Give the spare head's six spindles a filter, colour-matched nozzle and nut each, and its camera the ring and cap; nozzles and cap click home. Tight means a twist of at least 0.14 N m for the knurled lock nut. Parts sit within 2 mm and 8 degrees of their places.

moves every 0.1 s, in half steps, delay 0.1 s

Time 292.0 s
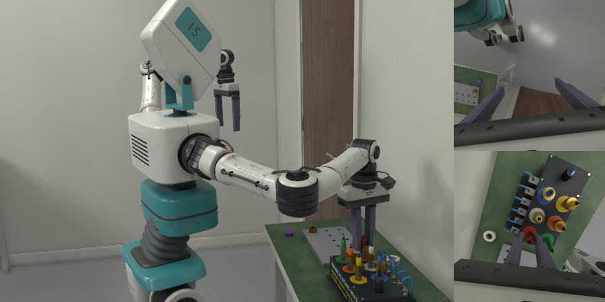C514 R584641531500600500404500471026e532581477 L498582683500600500455500589128e426524704

hold
R498500500500502502511
hold
hold
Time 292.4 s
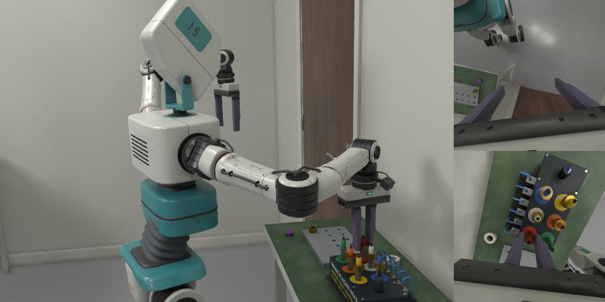C514 R584641531500600500404500473026e532581477 L498582683500600500455500589128e426524704

hold
hold
hold
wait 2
R500486500
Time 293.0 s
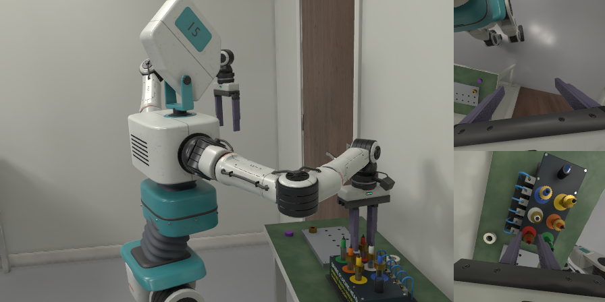C514 R584641531499600500404499474037e532581477 L498582683500600500455500589128e426524704

R500468500
R500452500
R500444502500496500500
R498454514500484500500
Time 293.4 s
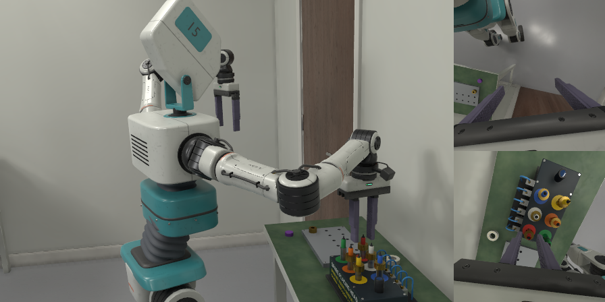C514 R584633531500600500404500473037e533580477 L498582683500600500455500589128e426524704

R494472530500472500500
R486496552498466500500
R482514570500464500500
R480524578500464500500e534518538
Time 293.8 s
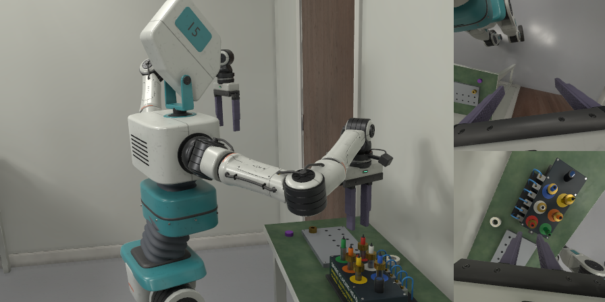C514 R582629539500600500411500454037e537582481 L498582683500600500455500589128e426524704

R480526580500464500500e534516540
R480526582500464500500
R480528582500466500500
R480530580502466500500
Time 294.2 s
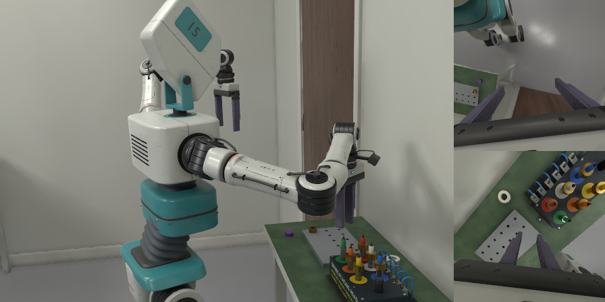C514 R577634557500600499427499431037e545586490 L498582683500600500455500589128e426524704

R478530580502464500500
R480528580500464500500
R480526580500464500500e528504558
R480526580502466500500e526498558
